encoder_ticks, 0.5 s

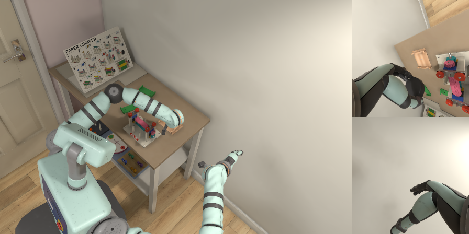R joints 107 81 -84 105 -139 51 -131, 648 -240 312, 47 7 -88, 87 13 48, 81, tips 13 -10 103, 18 89 104, 3 90 105. L joints 118 39 -102 79 116 -118 59, 594 189 216, -17 86 -48, -84 12 53, 42, tips 13 -12 104, 20 -66 105, 5 -66 105. Torso joints 194. Base. Camera 9 -529 1363, 43 46 -78, 80 -60 9
3268,2969,1097,3242,462,2624,562,81,13,-10,103,18,89,104,3,90,105,3391,2497,891,2947,3367,700,2717,42,13,-12,104,20,-66,105,5,-66,105,194,0,0,2048

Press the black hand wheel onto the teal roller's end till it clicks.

3269,2969,1097,3243,462,2624,563,81,13,-10,103,18,89,104,3,90,105,3318,2265,783,2810,3429,603,2755,27,14,-31,101,19,-56,104,5,-56,102,194,0,0,2048
